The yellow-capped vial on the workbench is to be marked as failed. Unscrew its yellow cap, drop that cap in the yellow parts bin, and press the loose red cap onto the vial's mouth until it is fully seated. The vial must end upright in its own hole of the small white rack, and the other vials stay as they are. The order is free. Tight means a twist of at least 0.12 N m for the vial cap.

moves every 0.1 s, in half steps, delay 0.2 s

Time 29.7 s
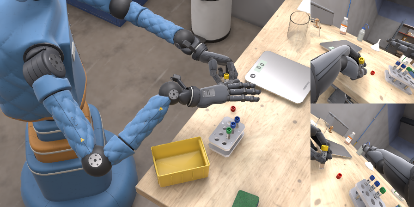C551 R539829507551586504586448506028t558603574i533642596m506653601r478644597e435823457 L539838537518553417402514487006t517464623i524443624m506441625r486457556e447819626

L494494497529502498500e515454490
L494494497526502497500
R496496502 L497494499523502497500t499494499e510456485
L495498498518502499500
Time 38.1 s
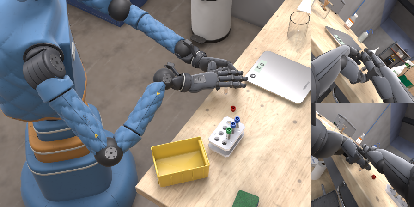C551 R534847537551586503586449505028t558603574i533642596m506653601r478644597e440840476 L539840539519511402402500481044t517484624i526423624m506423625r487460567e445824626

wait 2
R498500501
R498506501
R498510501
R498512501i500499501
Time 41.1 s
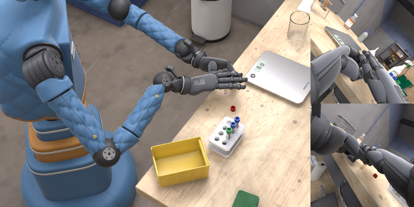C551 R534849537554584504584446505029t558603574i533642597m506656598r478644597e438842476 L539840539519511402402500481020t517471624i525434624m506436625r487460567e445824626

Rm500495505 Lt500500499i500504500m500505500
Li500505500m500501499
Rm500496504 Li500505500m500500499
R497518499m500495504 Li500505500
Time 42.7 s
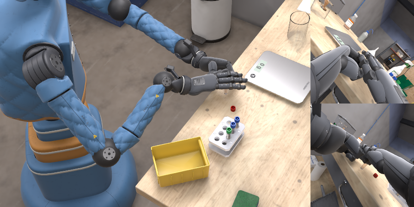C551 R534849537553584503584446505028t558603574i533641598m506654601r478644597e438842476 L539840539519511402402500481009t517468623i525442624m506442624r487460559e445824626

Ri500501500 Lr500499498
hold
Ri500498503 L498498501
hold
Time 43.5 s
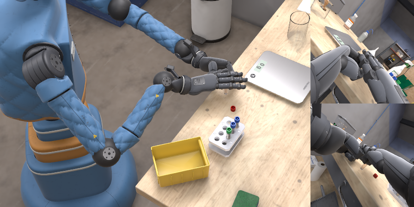C551 R534849537554584503584446505029t558603574i533643596m506654600r478644597e438842476 L539840539519511402402500481009t517468623i524442624m506442624r487458556e445823626

R496544502i500499501m500495506
R498548501m500494507
R497550499m500493509
R496550500t499500500i500497503m500492509
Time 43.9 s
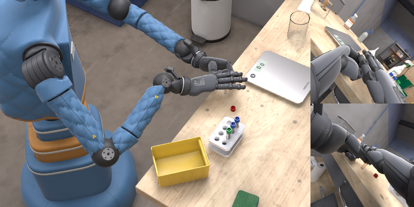C551 R534850537555583504583445505031t558603574i533644595m506656597r478644597e437843477 L539840539519511402402500481009t517467623i525442624m506442624r487458556e445823626

R496552500
R496554500t501500500i500497503m500489512
Rt503499500i500499502m500492509
R497554499t502500500m500491510
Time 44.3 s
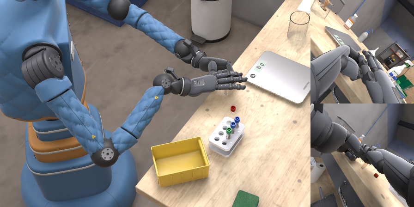C551 R534850537556583504583444505030t557603574i533643595m506655598r478644597e437843477 L539840539519510402402500481009t517467623i525442624m506442625r487458556e445823626

Rt499501500m500491510
Ri499497505m500491511
Ri499496505m500490511
Ri499495506
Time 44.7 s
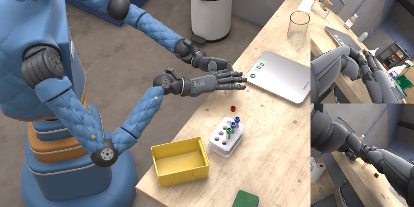C551 R534850537556582504582443505030t560603574i534645593m506654599r478644597e437844477 L539840539519510402402500481009t516467623i525441624m506442625r487458556e445823625

Rt500499500m500490512
Ri499495506m500489513
Rt500500501m500487514 Lt501493498i500504499m500505498r500499500
R496554500t502499500m500488513 Lt500498499i500501499m500502499
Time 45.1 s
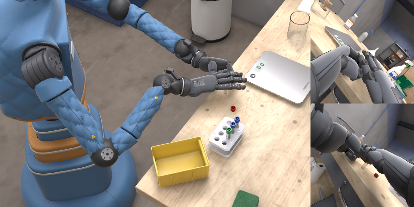C551 R535850537557582504582443505029t558603574i533643595m506655599r478644597e437843477 L539840539519510402402500481009t517467623i525441624m506442625r487458556e445823626

R496554500t502500500m500489513 Lt500501500i500499500m500499500r500501500
R496552500t499501500 Lt500501500i500499500m500499500r500501500
R496550500t499501500 Lt500502500i500498500m500498500
Rm500487513 Lt500503500i500498500m500498500
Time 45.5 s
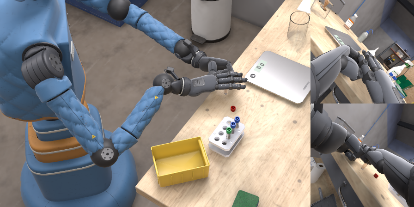C551 R535850537557582504582443505029t559603574i533642598m506654600r478644597e437843477 L539840539519510402402500481012t516468623i525440624m506440625r487458556e445823626

Ri500498502 Lt500505500i501494500m500493500r500500502
R496550500m500489511 L500498500r500501505
Rt501500500i500499501 L499498498m500496500r500501507
Lr500501506
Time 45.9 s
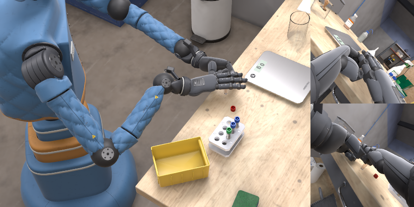C551 R535850537556583504582444505026t558603574i533641598m506651603r478644597e437843477 L539840539519511402402500481020t516472623i525436624m506435625r487458558e445823626

R496550500m500491510 L500500500r500500505
Ri500499501m500492509 Lr500500503
hold
Rt499500500i500500501 Lt501500500
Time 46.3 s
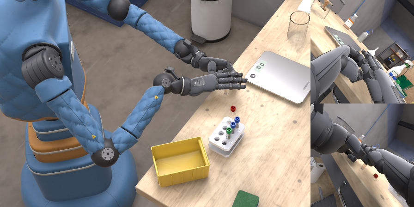C551 R535849537556583504582444505029t560603574i533642598m506654601r478644597e437843477 L539840539519511402402500481024t516474623i525433624m506433625r487460565e445823625

Rm500489512
Rt499500500 L502500499
L503500501
Ri499496504m500489511 L502500499
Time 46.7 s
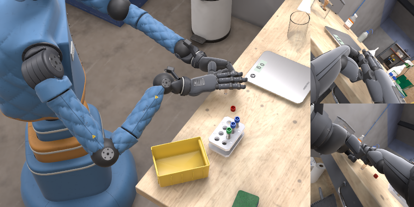C551 R535849537556583504582444505030t558603574i534644595m506654601r478644597e437843477 L539840539519510402402500481024t517474623i525433624m506433625r487460566e445823625

Ri499495505
Ri499497503
Ri500499501m500491509
Rm500492509e503498496
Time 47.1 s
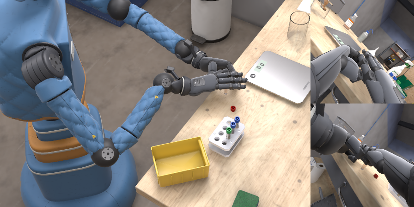C551 R535850537556583504583444505027t558603574i533641598m506652603r478644597e437843477 L539840539519511402402500481024t517474623i525433624m506433625r487460566e445822624

Re511478483
Rt499500500i500499501e518462474
Rt500500501m500490511e522458474
Re523458479
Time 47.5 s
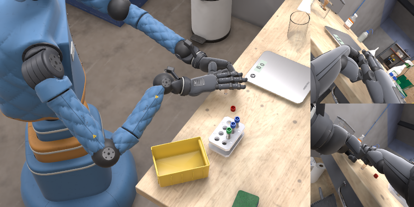C551 R535850537556583504582444505029t558603574i533642597m506655600r478644597e440838473 L539840539519511402402500481024t517474623i525433624m506433625r487460566e445822624

Rt501500500e522460481
Rt499500500m500489511e522460486
Rt500500499m500489511e521460489
Rm500489511e520460491
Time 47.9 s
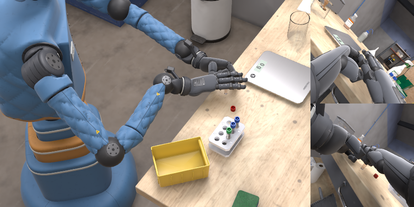C551 R535850537556583504582444505029t559603574i533642597m506654600r478644597e445828468 L539840539519510402402500481024t517474623i525433624m506433625r487460566e445822625

Rt500501500i500499502e520462496
Re520464498
Ri500499502e519466501
Rt500499500e520466503
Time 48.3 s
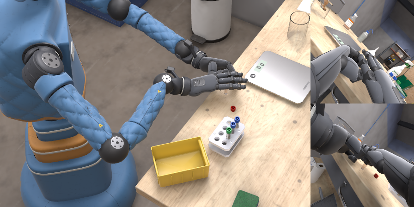C551 R535850537556583504582444504028t558603574i533643596m506651602r478644597e448820466 L539840539519511402402500481024t517474623i525433624m506433625r487460566e445822625

Rt501500500i499497503e521466505
Rt501500500m500492510e520466507
Rt499500500e518470508
Rt499500500
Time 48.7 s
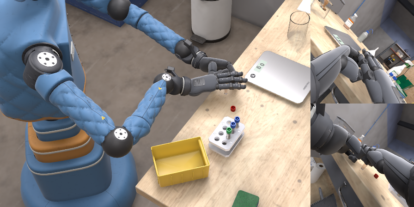C551 R535850538556582504582443504028t559603574i533643596m506652602r478644597e453808465 L539840539519510402402500481024t517474623i525433624m506433625r487460566e445822625

Rt497501500
R493552499t494503500m500486514
Rt498501500
Rt501500500m500485515
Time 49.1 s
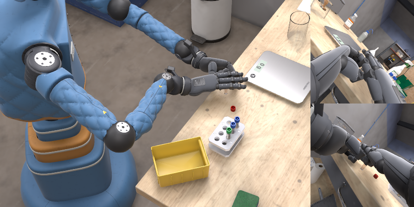C551 R535849537557582504582443504029t558603574i533642597m506656599r478644597e454805466 L539840539519511402402500481024t517474623i525433624m506433625r487460566e445822625

Rm500484515
Rm500489511
R491556500496498514500m500490509
R492556498493498513500t501500500m500490508
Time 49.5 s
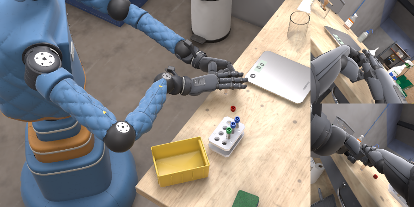C551 R535849537557582504582443504027t558603574i533642597m506652603r478644597e454805465 L539840539519511402402500481024t517474623i525433624m506433625r487460566e445822625

R491556496492498514500t500499500
R491554496492500514500t501500500i500500501
R494550497493500513500t495502500m500490508
R494548497493500513500t492503500m500492507
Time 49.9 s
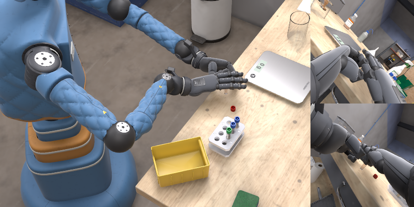C551 R535850537557582502582443506028t561602574i534644594m506649604r478644597e454805466 L539840539519511402402500481024t517474623i525433624m506433625r487460566e445822625

Rt497501500i499495506
Rt502499500i499495506m500495506
R494546497m500495506
Rt503499500m500495506
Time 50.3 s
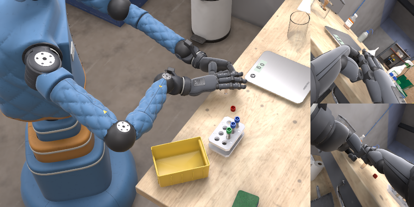C551 R535850537556583500582444507025t555604574i533644596m506648604r478644597e454805466 L539840539519511402402500481024t517474623i525433624m506433625r487460566e445822625

Rt503499500m500494507 Lt500499501
Rm500494507 Lt500497500i500503500m500505499
Lt500495500i500504500m500506500
Rm500494508 Lt501494500i500504500
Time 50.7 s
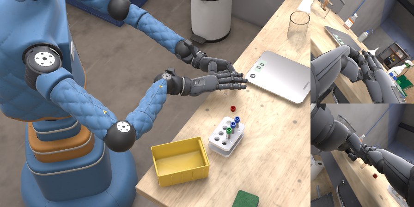C551 R535850536556583500582444507027t558603574i533643596m506651602r478644597e454805466 L539840539518510402402500481024t516474623i525433624m506433625r487460566e445822625

Lt501495500i500505500m500505500
Lt501495500i500505500m500505500
Rt501499501i499497502m500492510 Lt501495500i500505500m500505500
Rm500491511 Lt501499500i500501500m500501500
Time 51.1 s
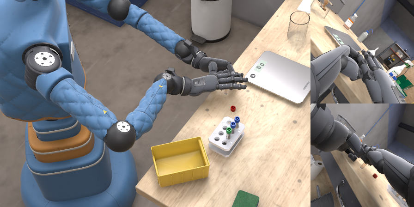C551 R535850536556583500583444507030t559603574i533643596m506655598r478644597e454805466 L539840539519510402402500481014t516469624i525438625m506439625r487460566e445822625

Rm500489513 Lt501495498i500502499m500503498
Ri500500501 Lt501490497i500503498m500504497r500500498
Rt500501500 Lt502488496i500505498m500506497r500500497
Rm500488514 Lt502489497r500500497
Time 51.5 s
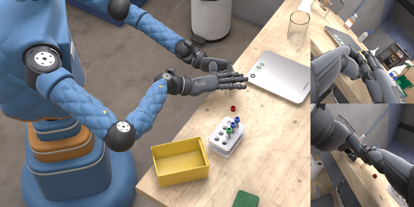C551 R535850536556583500582444507030t559603575i533640598m506657597r478644597e454805466 L539840539519510402402500481011t516468624i525441625m506441625r487460566e445822624

Rt500500499 Lr500500497
Rt493503500m500487514 Lt501492498i500503499m500504498r500500497
Rt497502500 Lt501493498r500500497
Rt494502500i500499501m500487513 Lr500500497
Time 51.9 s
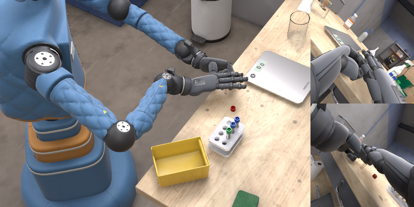C551 R535850536557582499582444507031t562601574i533642597m506656597r478644597e454805466 L539840539519510402402500481010t516467623i525441624m506441625r487459562e445822624

Rt499501500m500487513 Lt502489497i500504499m500506498r500499498
Rt501500500i500500501 Lt503482494i499508497m500509496
Rm500488512 Lt503477492i499510497m500511495r500499499
Lr500499498
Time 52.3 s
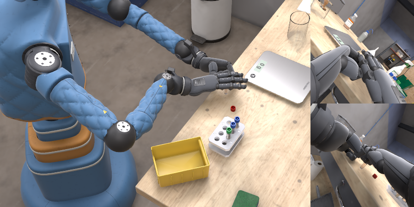C551 R535850536556583499582444507027t556604574i533642597m506652602r478644597e454805466 L539840539519511402402500481010t516467623i525441624m506441625r487459559e445822625

Rt501499500i499497503 L498498501m500511495
Rt501500500i499496504 Li499510496r500499499
Rt501500500i499498502
Rt500501500i500500499 L498500501t504476490i499512495m500513494
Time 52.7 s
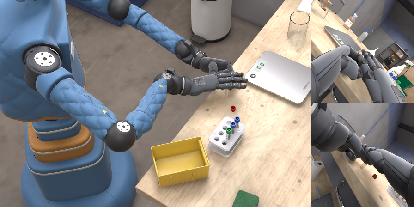C551 R535850536557582499582444507028t558603574i533643597m506651603r478644597e454805466 L539840539519511402402500481008t516466623i525441624m506441624r487458557e445823625

Ri500501499 Lt503479492i499510496m500511495
Ri500501499 Lt504476491i499511496m500513494
Rt501499500m500489512 Lt504474489i499513495m500514493
Rt501500500 Lt505470487i499515494m500516492
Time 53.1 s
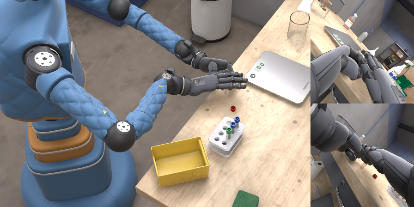C551 R535850536557582499582444508027t558603574i533642597m506651603r478644597e454805466 L539840539519510402402500481008t516466623i525441624m506441625r486457557e445823625

R493550495496500514500t500500501m500489512
R493550492493500513500
R493552492493500513500t499500500
R492552493493500513500t497501500
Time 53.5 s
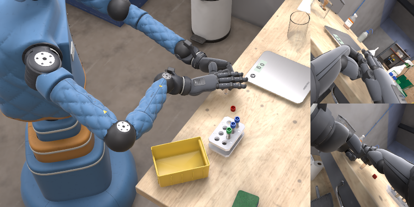C551 R535849536557582499582444508029t559603574i533643597m506654600r478644597e454805466 L539840538519510402402500481007t516465623i525442624m506441625r486457557e445823624

Rt496502500
Rm500486514
Rt499500500
Rt499500500
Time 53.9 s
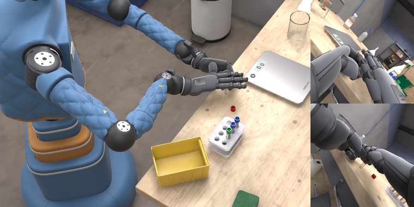C551 R535850536557582496582444510029t557603574i533643596m506655600r478644597e455805466 L539840538519510402402500481007t516465623i525442624m506441625r486457557e445823624

R493550495498496513500t502499500m500489511
R493550492498480513500
R496552489498466513500m500490510e479490473
R495552487500462513500
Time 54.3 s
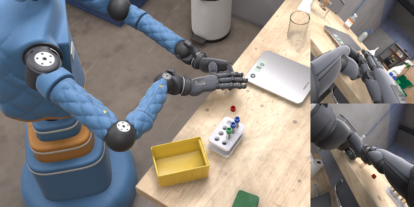C551 R535850536557582497582444511027t555604574i533643596m506651603r478644597e454805465 L539840538519510402402500481007t516465623i525441624m506441625r486457557e445823624

R496552489500460513500
R496552489498460513500
R496552489498460513500t501500499i500499502 L497498504
R497554490498460513500
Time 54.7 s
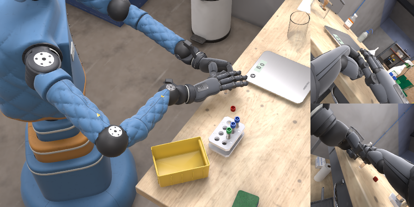C551 R536850535555582513576444532028t558603574i533643596m506651603r478644597e449801459 L539840538519510402402500481007t516465623i525441624m506441625r486457557e445823624

R500554491498460513500
R500554491498460513500i500499502m500490510
R500556491497460511500t500500501i499498503
R501556493497460511500i499497503m500491510
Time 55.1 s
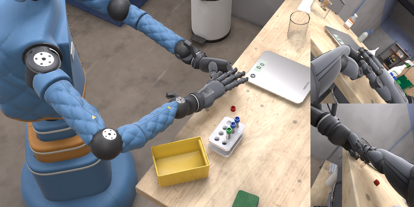C551 R537850533548582530562444555029t558603573i534645595m506652602r478644597e446800456 L539840539519511402402500481008t517465623i525441624m506442624r486457557e445823625

R500554496497464511500
R495554496494478510500i500499501
Ri499498502
Rm500487514
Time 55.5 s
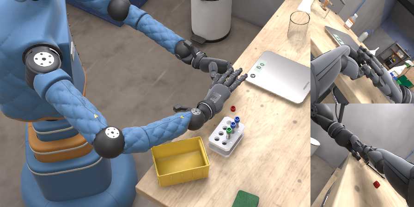C551 R538850533539582543547443567030t559603574i533643596m506655599r478644597e448801458 L539840539519511402402500481007t517465623i525441624m506442624r486457557e445823625

Rm500486515
L498498501500500500500
Rm500486515
hold
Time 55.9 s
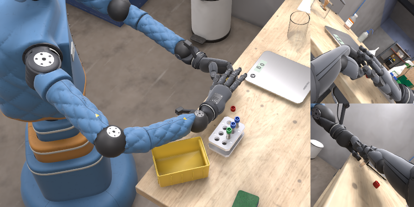C551 R538850532538582544545442568029t559603574i533642597m506655599r478644597e449801458 L539840539519511402402500481008t517465623i525441624m506442624r486457557e445823625

Rm500485516
L498498501500500500500
Rm500483517 Lt503471487
R489554501491498509500m500483517
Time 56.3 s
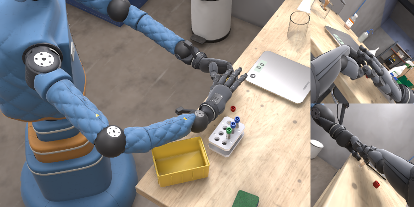C551 R538850532537582544545442568029t559603574i533642597m506655599r478644597e449800459 L539840538520511403402500480007t517465623i525441624m506442624r486457557e445823624

Rm500483517
Lt502475490i499514495m500513494
R489554504 Lt501489497i500506498m500505498
Lt500501500i500499500m500499500
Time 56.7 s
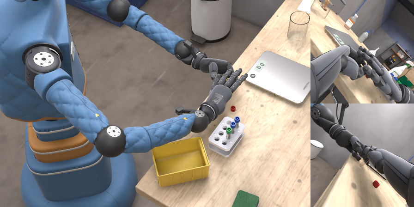C551 R538850532537582544546443568028t559603574i533642597m506653601r478644597e449800459 L539840538520511403402499480007t517465623i525441624m506442624r486457557e445823624

R488554507
Lt500501500i500498500m500498500
R488554507i500500501m500484516 L498498501t500501500i500498500m500498500
R488552507 Lt500504500i500496500m500496500
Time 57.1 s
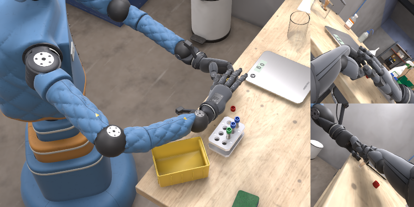C551 R538850532537582544546443568028t559603574i533642597m506653601r478644597e449800459 L539840538520511403402499480011t517468624i525439625m506440624r486457557e445823624

R488550507i499500500 Lt500509500i501490500m500490500r500501504
R487550505 Lt500511500i501489500m500489500r500503506
R489548504i499496504 Li501493500r500502507
R489546501i500501498 Lr500501505
